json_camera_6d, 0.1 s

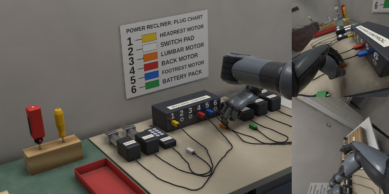R 757 -206 1411, -69 -29 67, 68 7 73, 96, tips 17 -13 122, 29 106 123, 6 107 125, -18 107 121. L 322 84 1704, -23 81 54, 75 -20 62, 22, tips 17 -27 124, 25 -66 125, 6 -66 125, -13 -40 66. Camera 754, -7 -93 -36
{"right": {"position": [0.757, -0.206, 1.411], "rotation": [0.252, -0.956, -0.151, 0.683, 0.065, 0.728], "gripper": 0.096, "thumb": [0.017, -0.013, 0.122], "index": [0.029, 0.106, 0.123], "middle": [0.006, 0.107, 0.125], "ring": [-0.018, 0.107, 0.121]}, "left": {"position": [0.322, 0.084, 1.704], "rotation": [-0.616, -0.546, 0.567, 0.754, -0.202, 0.625], "gripper": 0.022, "thumb": [0.017, -0.027, 0.124], "index": [0.025, -0.066, 0.125], "middle": [0.006, -0.066, 0.125], "ring": [-0.013, -0.040, 0.066]}}

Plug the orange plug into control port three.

{"right": {"position": [0.756, -0.206, 1.410], "rotation": [0.251, -0.956, -0.152, 0.684, 0.065, 0.727], "gripper": 0.096, "thumb": [0.017, -0.013, 0.122], "index": [0.029, 0.106, 0.124], "middle": [0.006, 0.107, 0.125], "ring": [-0.018, 0.107, 0.121]}, "left": {"position": [0.312, 0.092, 1.697], "rotation": [-0.617, -0.546, 0.567, 0.754, -0.203, 0.625], "gripper": 0.022, "thumb": [0.017, -0.027, 0.124], "index": [0.025, -0.067, 0.125], "middle": [0.006, -0.066, 0.125], "ring": [-0.013, -0.040, 0.066]}}
